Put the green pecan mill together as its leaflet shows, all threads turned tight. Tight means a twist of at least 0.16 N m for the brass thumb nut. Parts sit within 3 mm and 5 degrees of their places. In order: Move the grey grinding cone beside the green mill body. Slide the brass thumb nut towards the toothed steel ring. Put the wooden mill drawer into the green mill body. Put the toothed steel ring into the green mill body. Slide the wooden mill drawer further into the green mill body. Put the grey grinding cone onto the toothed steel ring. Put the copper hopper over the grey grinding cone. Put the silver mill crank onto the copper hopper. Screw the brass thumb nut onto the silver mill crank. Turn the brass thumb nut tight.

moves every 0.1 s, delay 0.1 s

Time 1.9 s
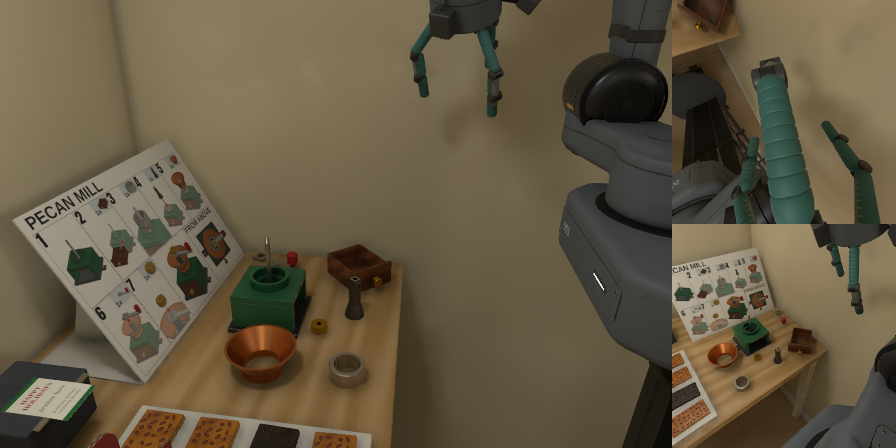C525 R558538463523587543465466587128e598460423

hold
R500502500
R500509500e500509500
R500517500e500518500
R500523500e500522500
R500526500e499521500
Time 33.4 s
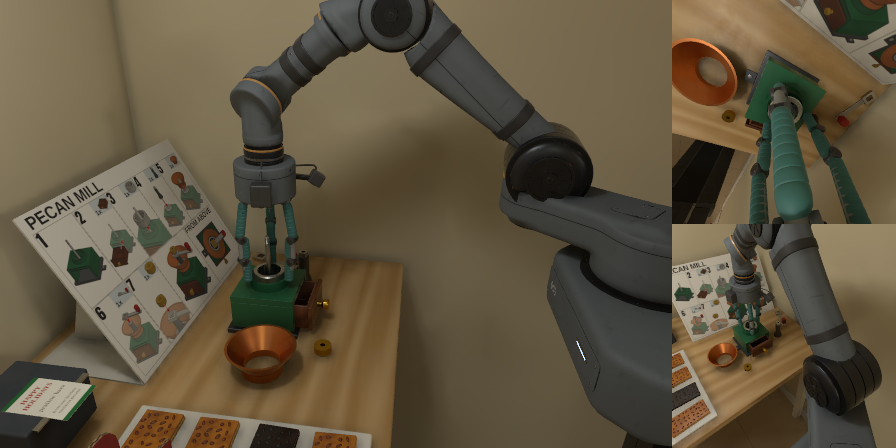C525 R474611443499600499412500548067e522507429

R520484497502494502500e525483498
R532493495503491503489
R542503493504489504500
R546512491505487504485
R546519492506486504500
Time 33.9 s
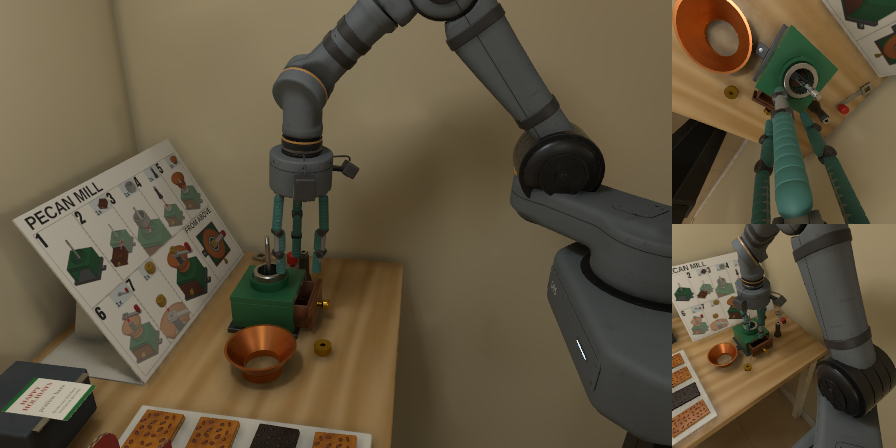C525 R491608440492599506406490532051e540495426

R540525494505487503493
R530529496504490502500
R516527497503493501500
R502522497
R492514500500499499500
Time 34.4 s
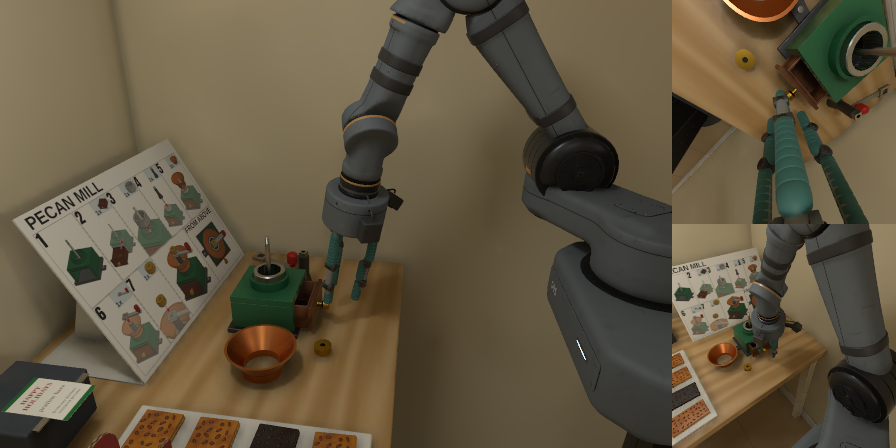C525 R504620438486598511402484515044e544495425

R484507502
R482503503
R483501503
R485500503
R488499502
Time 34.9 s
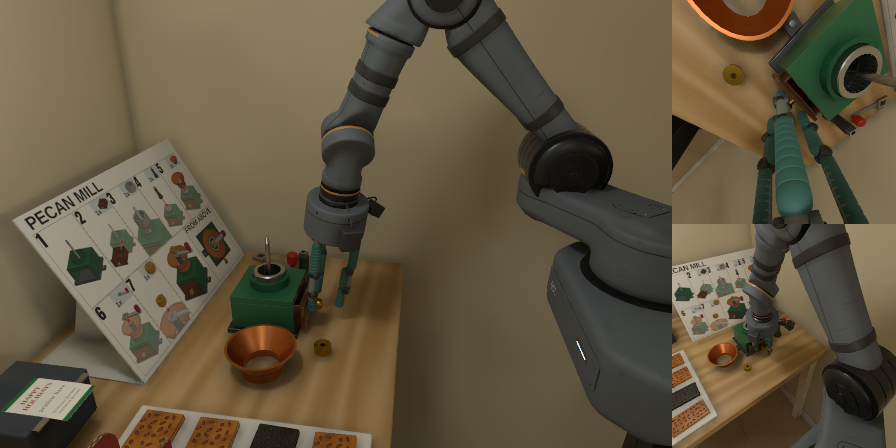C525 R496623439487599511402485515044e536499426

R492499502
hold
R497500501
hold
hold
R501494500
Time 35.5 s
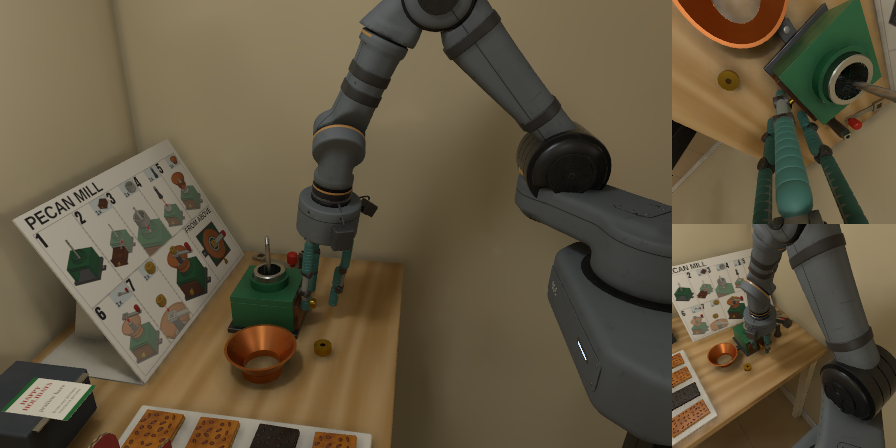C525 R494623439487599511402486515044e534500426

R504487501501500501500
R505479507503498502500
R503475516505496502500
R497474530509494502500
R491477542513493502500
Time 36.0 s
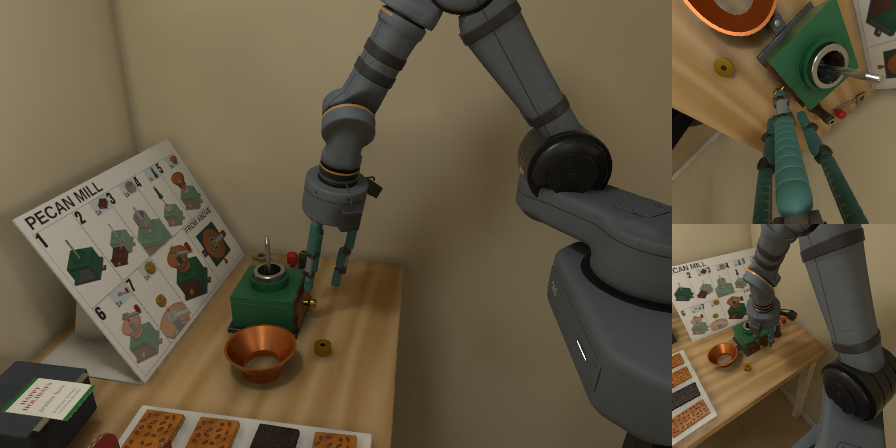C525 R496614444484597516402482509044e541495426

R486484546515492502500
R485492545514492502500
R488500536510494502500
R491505524507497501500
R495505512
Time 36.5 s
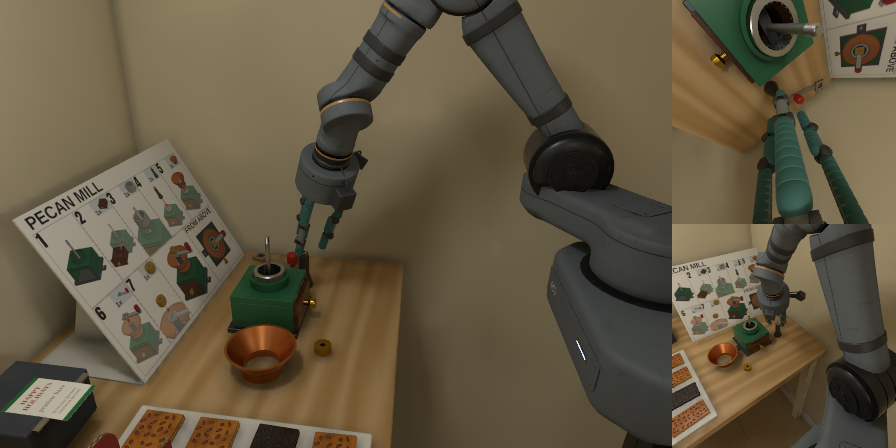C525 R489609466478592533403479493044e543496430

hold
hold
hold
R498507503
R495513506501499500500
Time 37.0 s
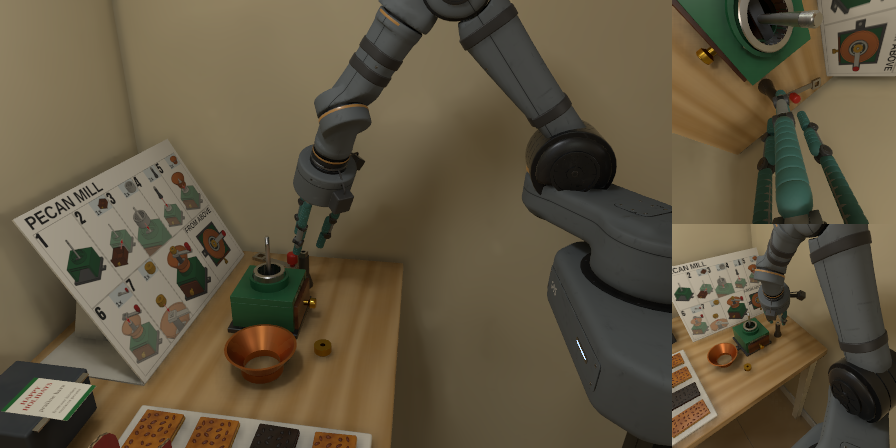C525 R488611468477591535403479492044e541498432

R494517507
R494516506
R496515506
R497513505
R498508503500500501500
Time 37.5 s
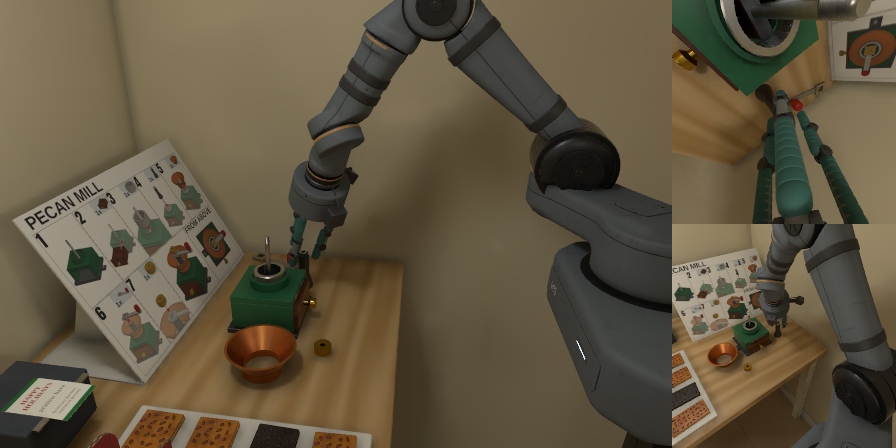C525 R485619471477591536403479491044e536505435

hold
hold
R500500499500500500460
R500500500500500500460
R500500500500500500460
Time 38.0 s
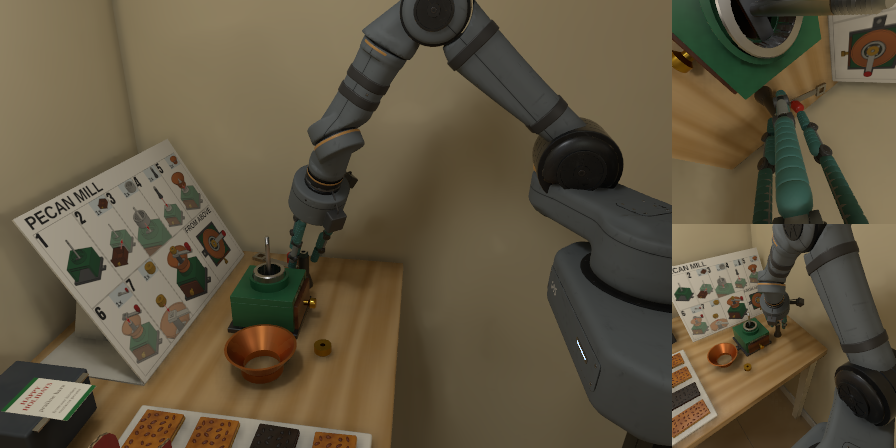C525 R485620471477590536403479491038e536506435

R500500500500500500462
hold
hold
hold
hold
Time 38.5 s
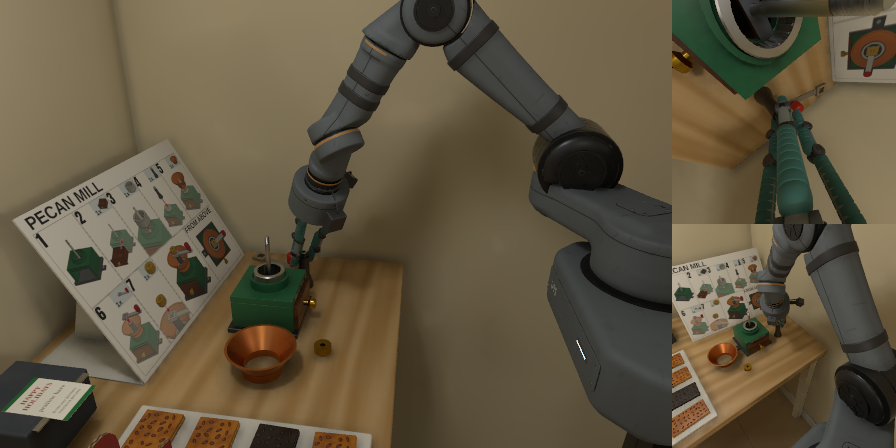C525 R485620471477590536403478491025e536506435

hold
hold
R500489500
R499476499
R497463495500498500500e514478491
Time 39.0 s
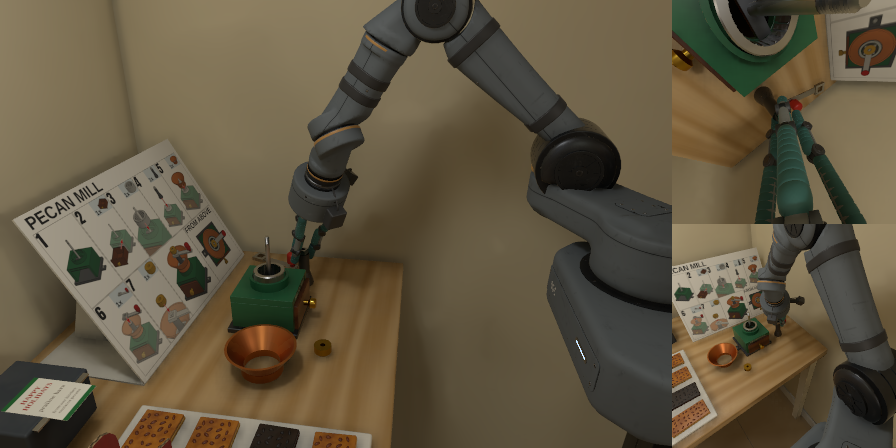C525 R485617472477590536403478491024e537504435

R495455490500497500500
R494452485500496500500
R491453482500495500500
R488454478500494500500
R487456475500493500500
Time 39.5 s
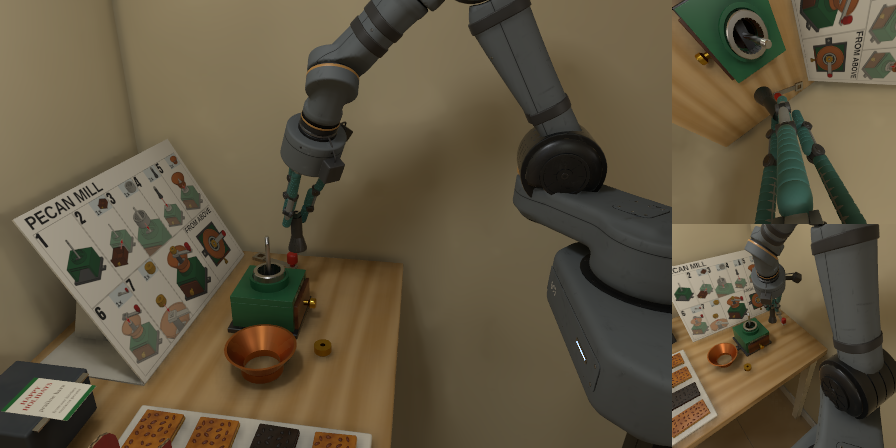C525 R482593464474591534404479484024e546492428

R486458473501492500500
R485461471500492500500
R484468470500492501500
R485477471500492501500
R489492479500494500500
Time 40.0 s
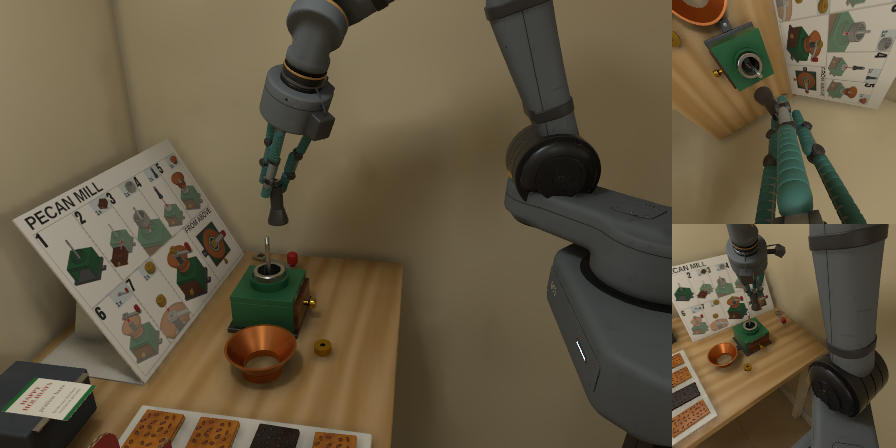C525 R474573449469590530407478470024e552487420

R493505487500496500500
R497511495
R500510498
R501506500
R500502500
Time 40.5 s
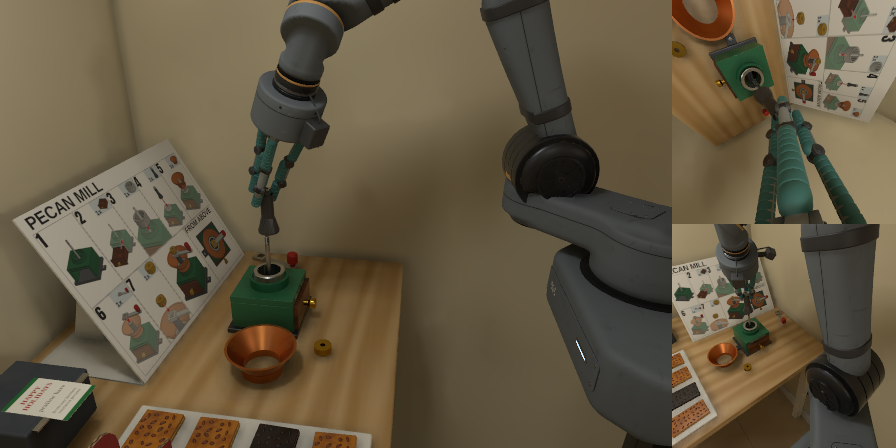C525 R472577444468590529409478466024e550487418

R500501500
hold
hold
hold
R499500501499497501500
R498502502499495502500
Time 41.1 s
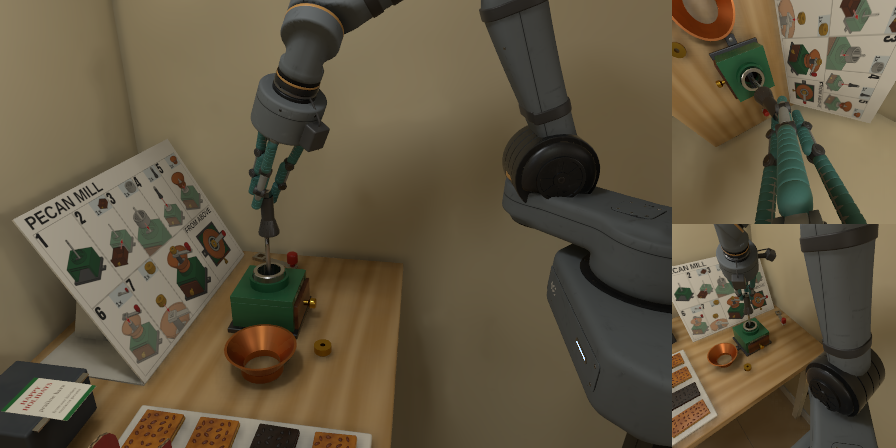C525 R472577444468590528409478465024e550488418

R500505502499496502500
R500508501
R500514500
R500521500
R500528500
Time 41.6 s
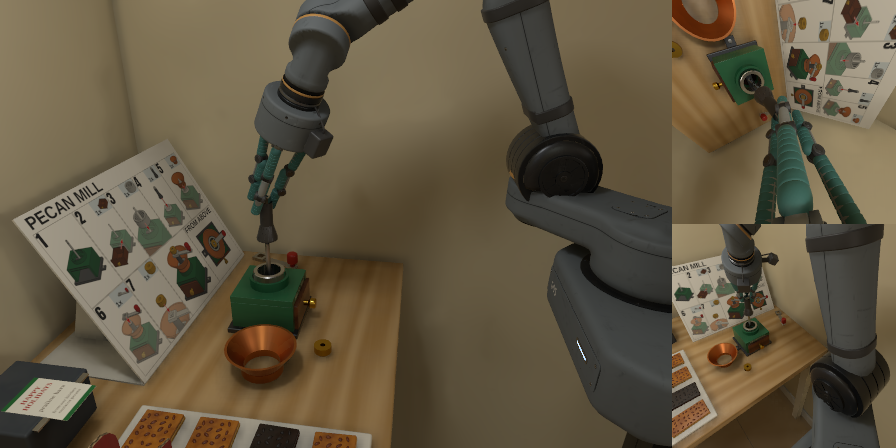C525 R471581445464590525411475461024e550488420

R501533500
R501533500
R501530500
R501522500
R501514501
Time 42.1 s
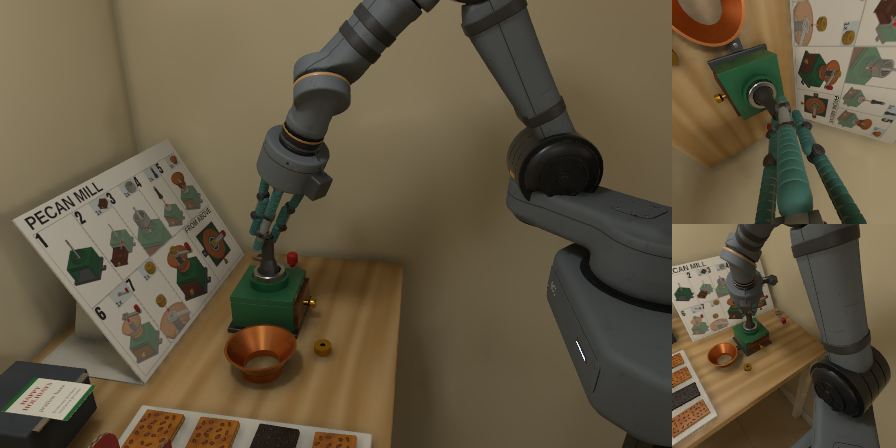C525 R471599445464590525411476461024e540493421

R501507501
hold
hold
R501500501500500500512
hold
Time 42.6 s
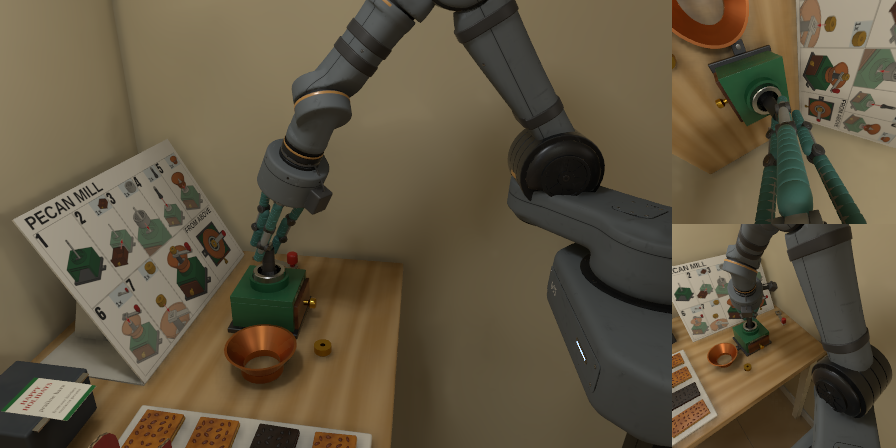C525 R471602445464590525411476461024e539494421

hold
hold
R500499499
R504490496
R508480492
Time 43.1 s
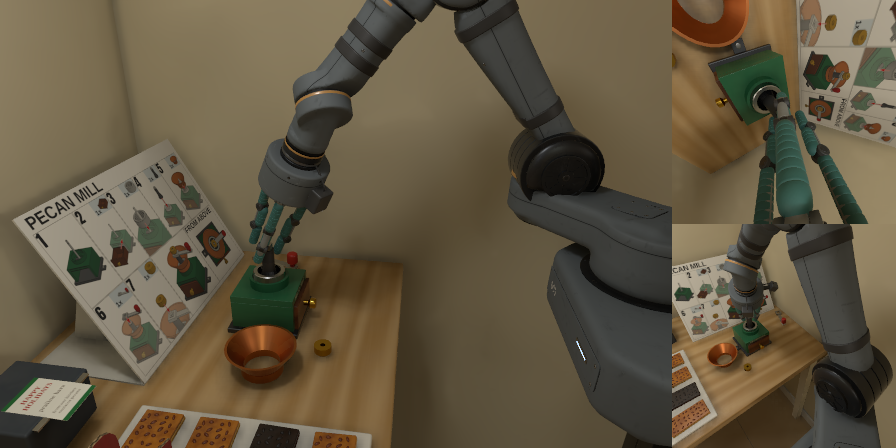C525 R472601445464590525411476461037e541493421

R511477483501502500500
R513481474501504500500
R512490462502506501500
R512498453503508501500e503498475
R511505449504509501500
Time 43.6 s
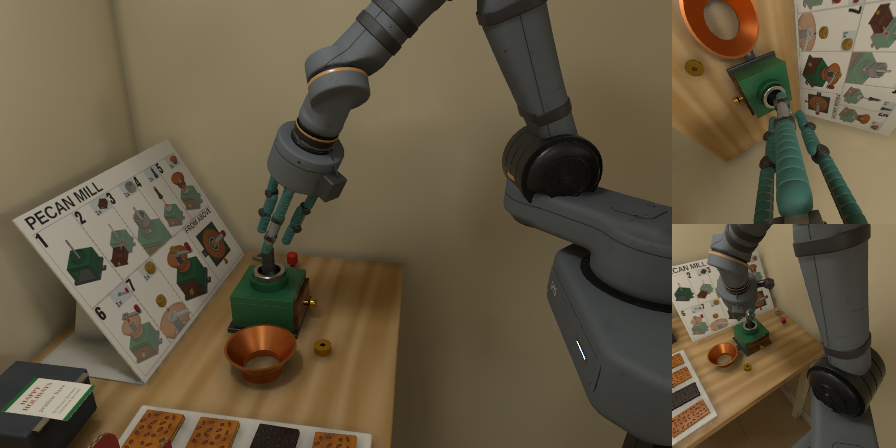C525 R478592431465589530409475467037e548488411

R510511450504509501497
R508516451503509502500
R507520451503509502500
R507523453504509502500
R506526456504509502500
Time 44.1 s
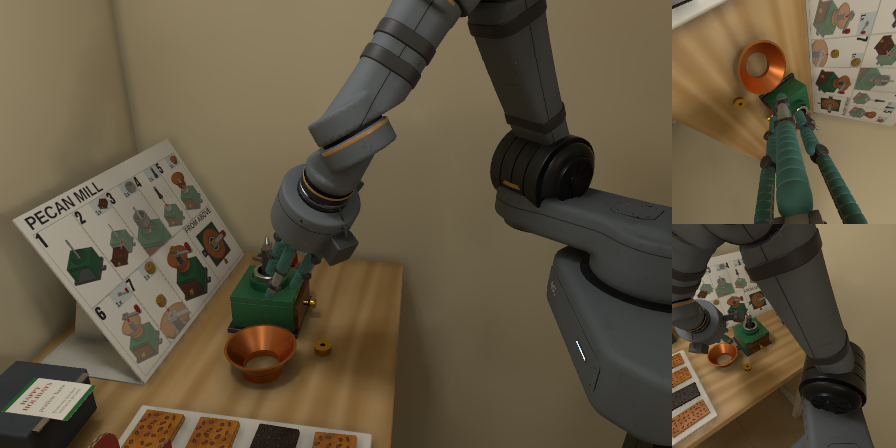C525 R482598407467585541406474479034e541491395

R503531462503508502500
R501534470502507502500
R498530484501505502500
R497523496
R498513501500500500500
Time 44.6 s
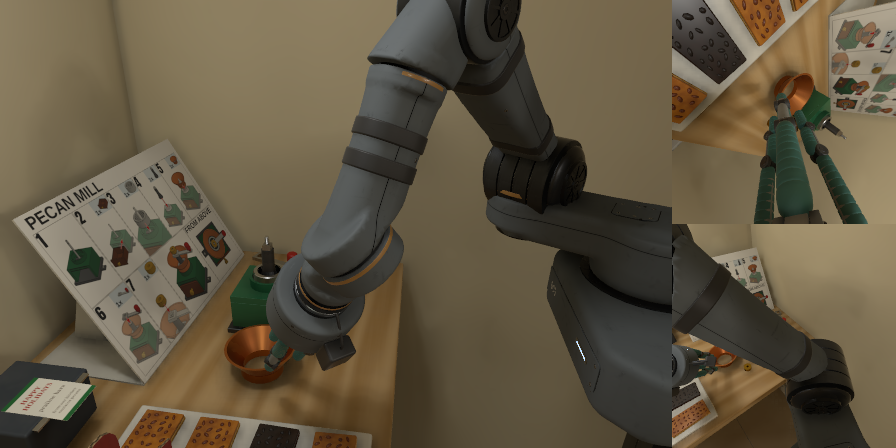C525 R484614389471581551405471491034e529505372

R499504501500500500500
hold
hold
R498507506499500500500
R496515511
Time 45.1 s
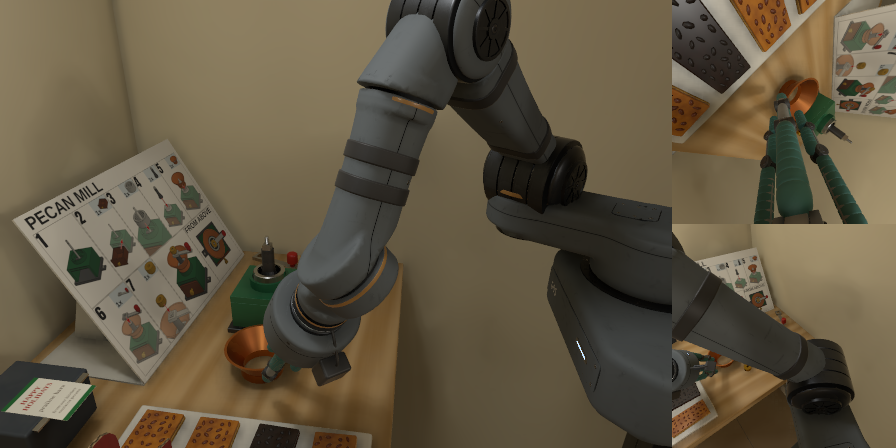C525 R483618389471581551405471492034e527508371

R494518513
R493518512
R494517510
R495515509
R497509505
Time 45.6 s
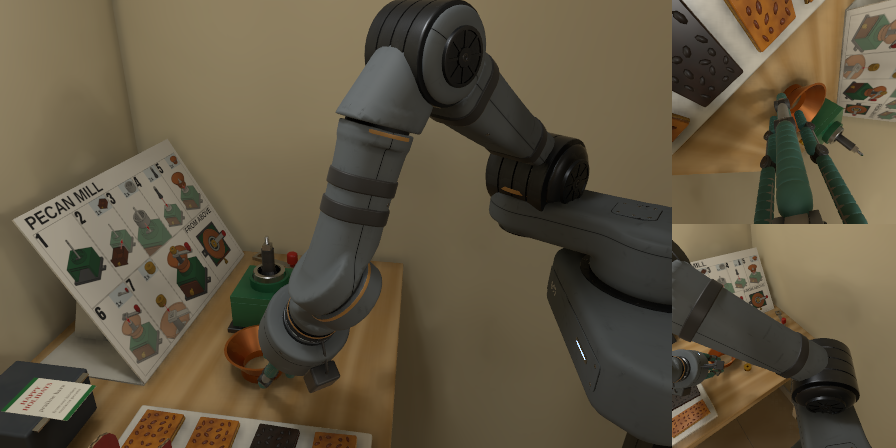C525 R480627395471581551405471492034e523514373

hold
hold
R500499500500500500466
hold
hold
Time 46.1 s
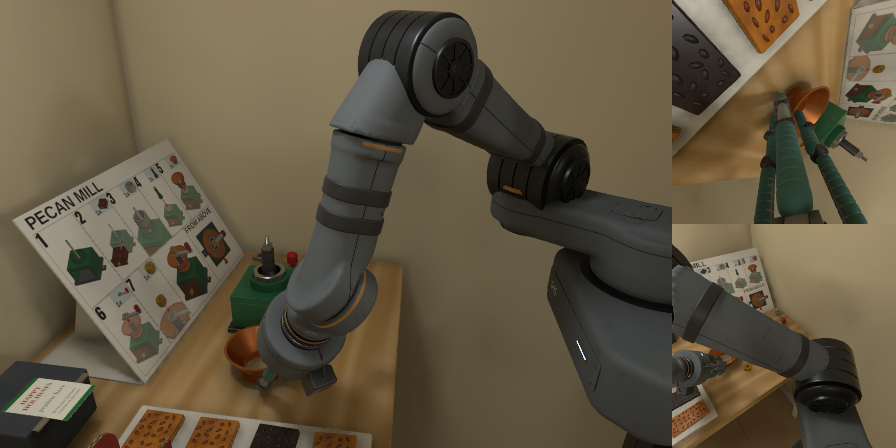C525 R479629397471581551405471492029e521516373

hold
hold
hold
hold
hold
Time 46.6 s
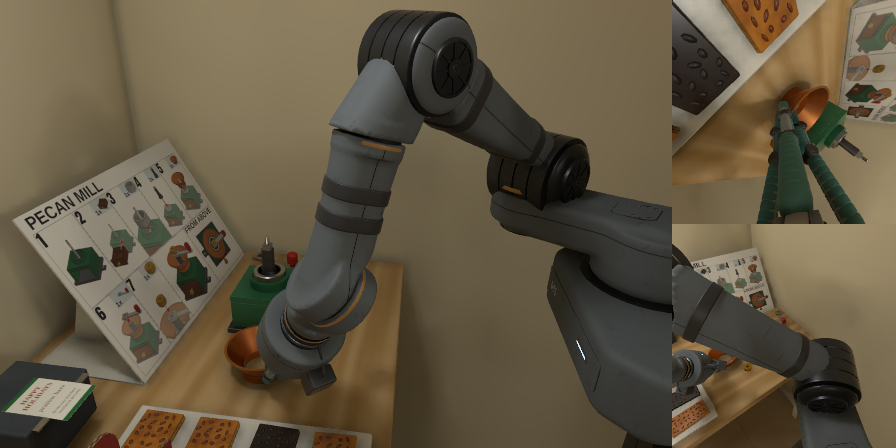C525 R479629397471581551405471492007e521516373

hold
hold
hold
hold
R500488500
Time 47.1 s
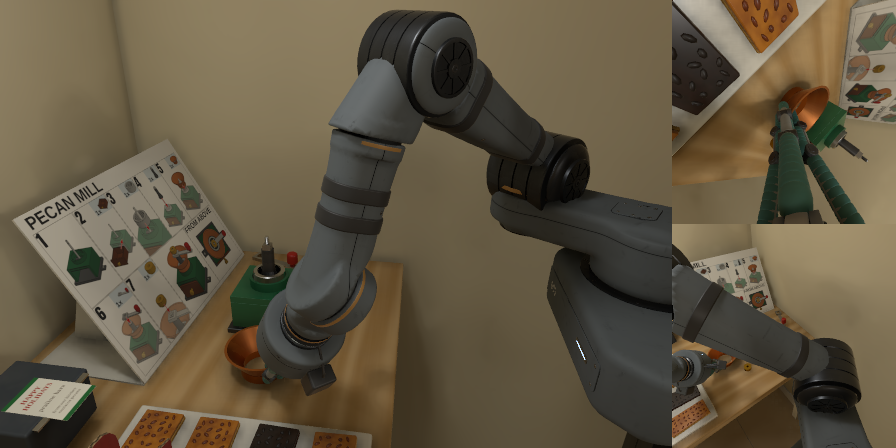C525 R479629397471581551405471492007e521516373

R500474501
R500461506500502500500
R499453511500503500500
R498450517501505500500
R498451522501507500500
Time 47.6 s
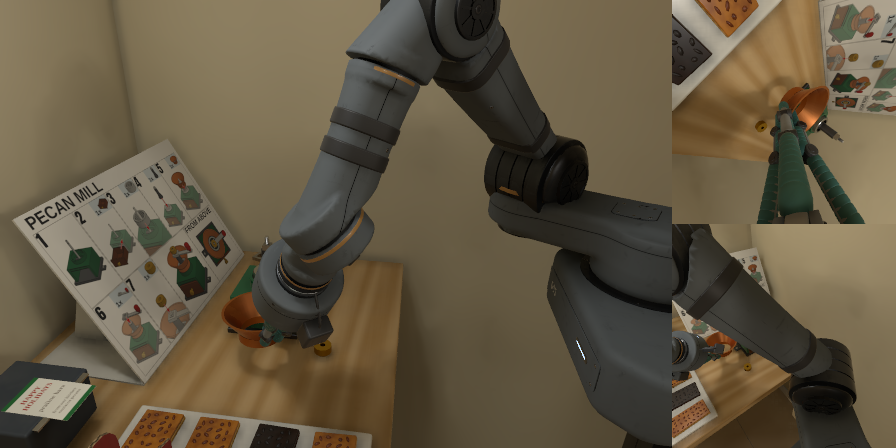C525 R479611400472582551405471495007e527504379

R497454527501508500500
R496457533501509500500
R495462538502511500500
R495467541502512500500
R495477541501512501500
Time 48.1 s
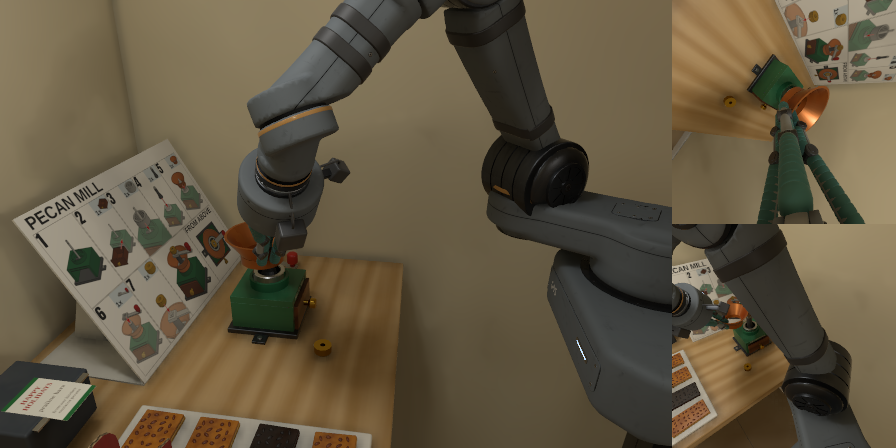C525 R477586419484582555405472514007e534492395

R495488538501511501500
R497506527501508500500
R497522514501504500500
R498534504e485516501
R500539500
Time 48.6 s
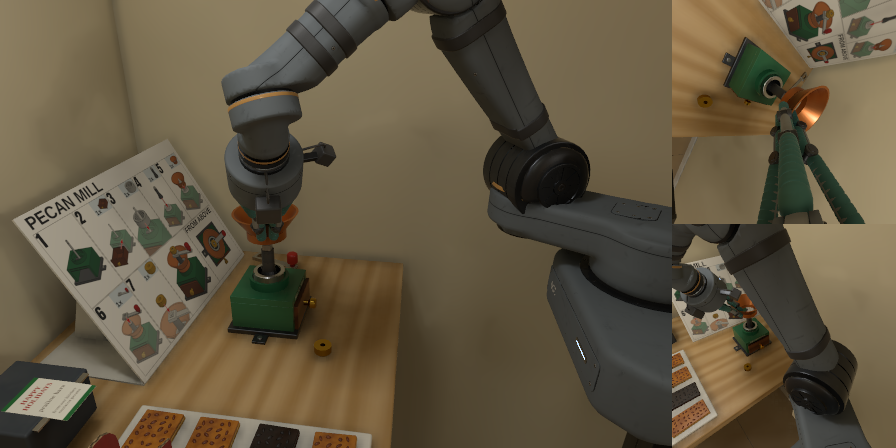C525 R475589431491581557408471525007e530494399

R501533500
R500524499
R500512498
R500504499
hold
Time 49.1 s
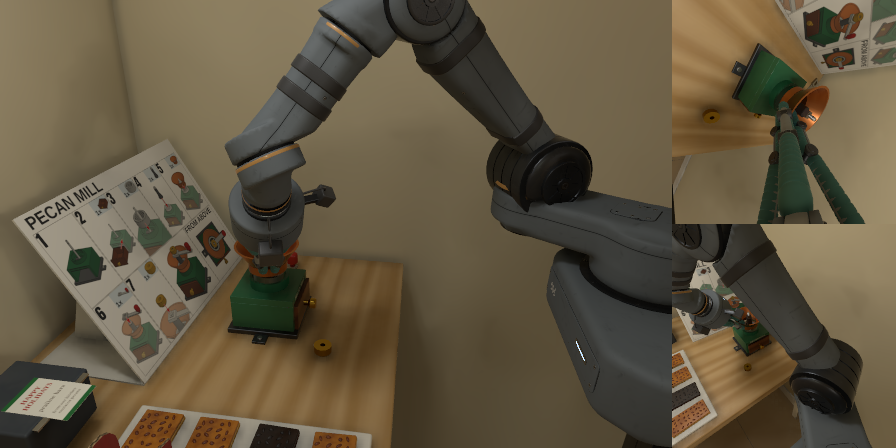C525 R475603431490581557408471525007e523502398

hold
hold
R501503501
R501507501
R501509501
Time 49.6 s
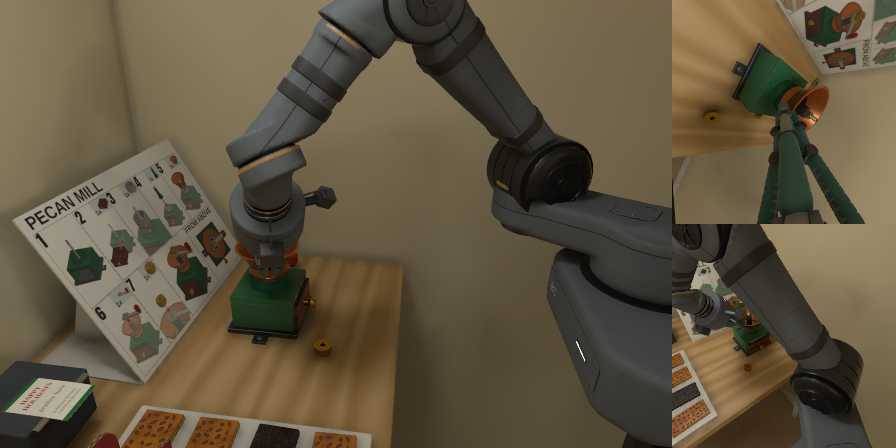C525 R475604431490581557408471525007e523502398

R500509500
R501506500
hold
hold
hold
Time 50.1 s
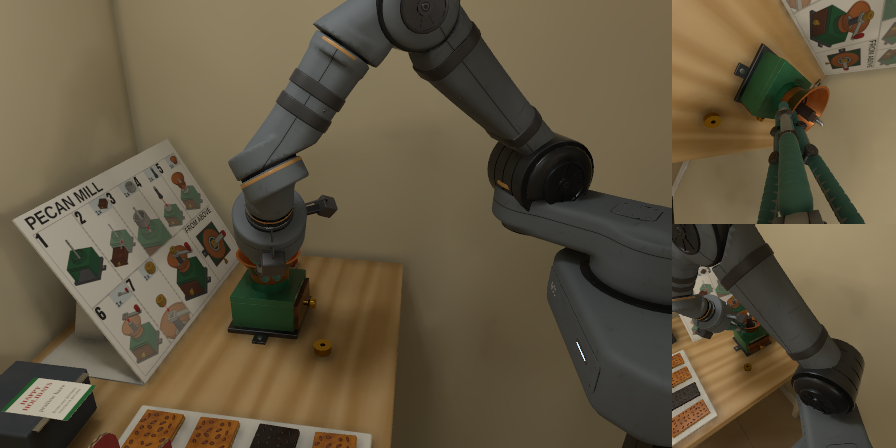C525 R475607431490581558408471525007e522504398

R500501500500500500519
hold
hold
hold
hold
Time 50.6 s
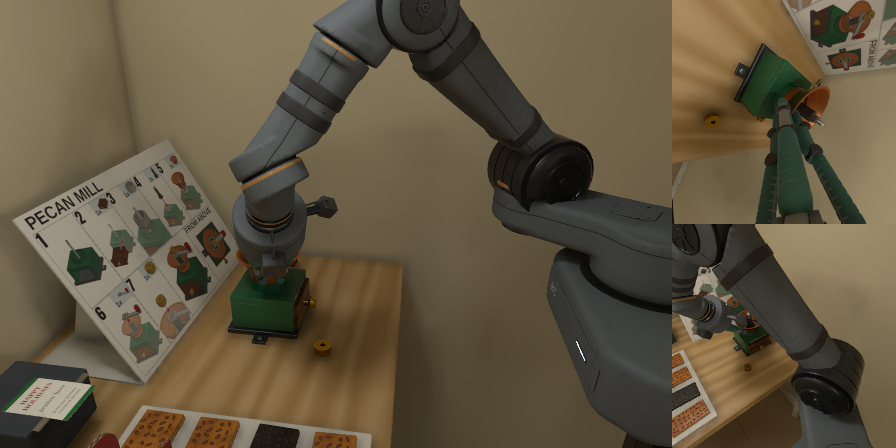C525 R475607431490581558408471525023e522504398

hold
R500498499
R501491494
R502483489
R503478489499502501500
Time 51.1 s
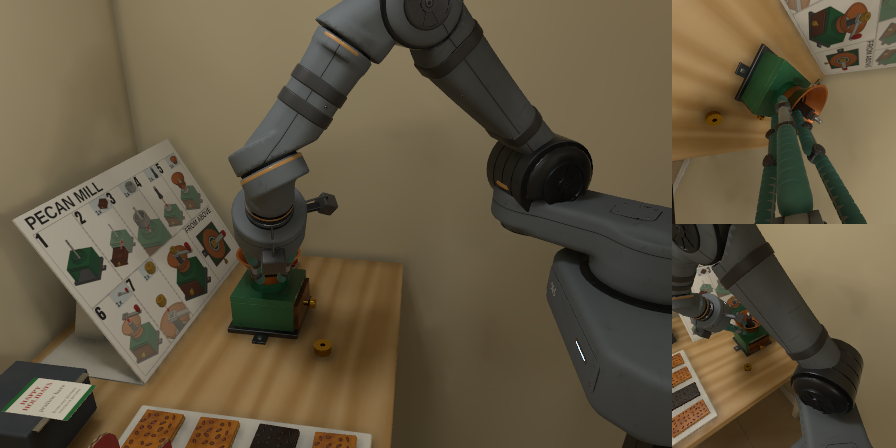C525 R476603429490581558408471525026e524501397

R502476495498506503500
R502474505496513508500
R502474515494520512503
R503478524492526515500
R502484528491530516506
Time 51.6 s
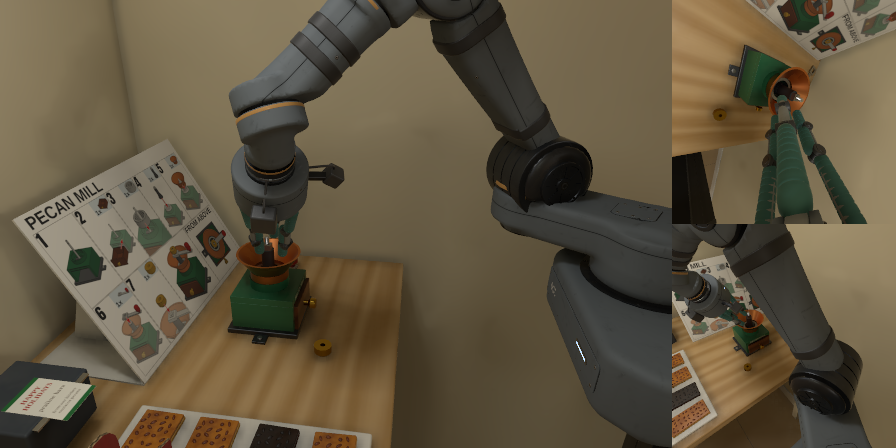C525 R477591432491584554421461547029e530496401

R501489532491532516500
R501494533491532516504
R501497534491532515500
R501499534492532514504
R501503535492533514500
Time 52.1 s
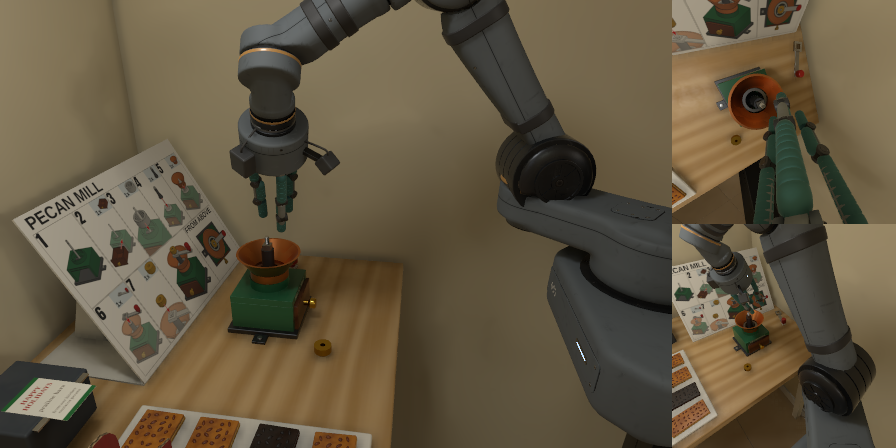C525 R478587449495590543476458587037e534494414

R501506535493533513504
R501509536493533512500
R501512536493533511500
R501517538493534510500
R501522537493534510500e492520532
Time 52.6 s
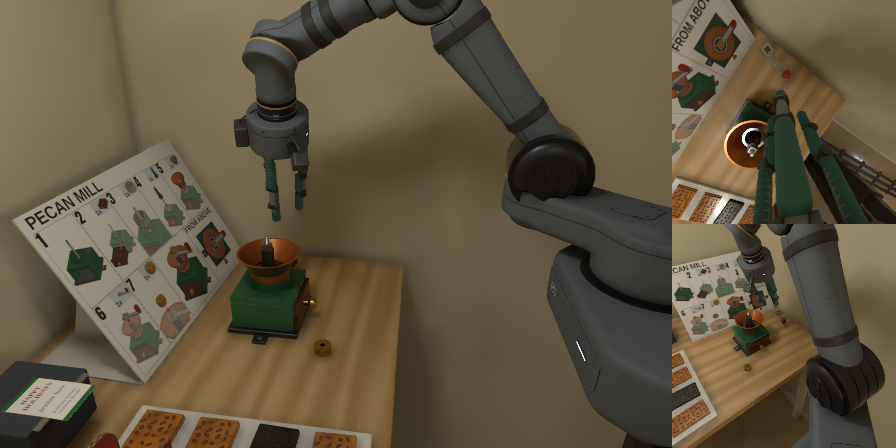C525 R478593471499595530548474584043e531500430

R500531537494533509500
R501538535495530508503
R500543528496524506500
R499544520498516504500
R499538512499509502500
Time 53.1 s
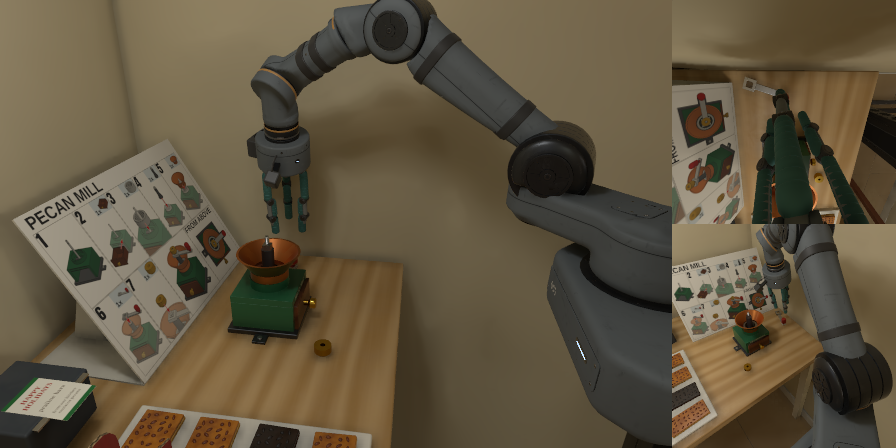C525 R478613487501598521585488551047e524515445

R500528505
R499514501
R500504499
hold
R500500500
